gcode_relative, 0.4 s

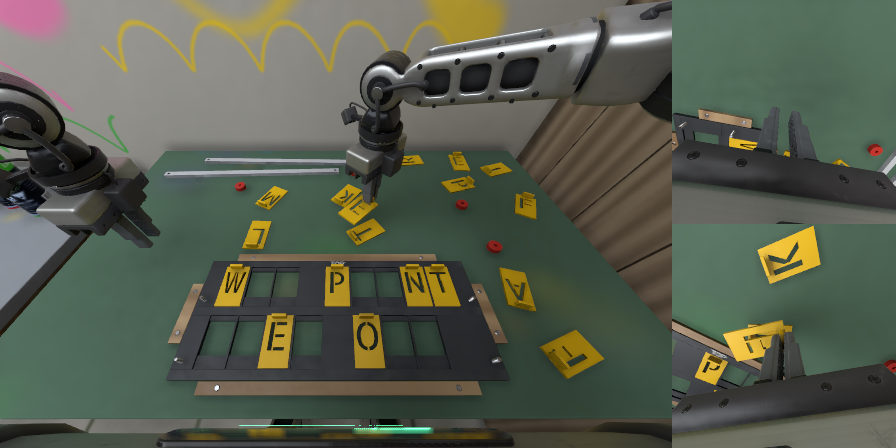R 465 -72 79, 1 -1 -100, 72 -69 1, 4. L 351 326 89, 0 0 -100, 100 0 0, 14. Base. Head 0 50. Camera 117 0 396, 65 0 -76, 0 -100 0

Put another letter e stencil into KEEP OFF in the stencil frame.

T1 G91 G1 X-85.4 Y81.0 Z-1.2 A-0.1 B-0.1 C16.5 S0.0
T2 G91 G1 X-0.1 Y1.1 Z0.1
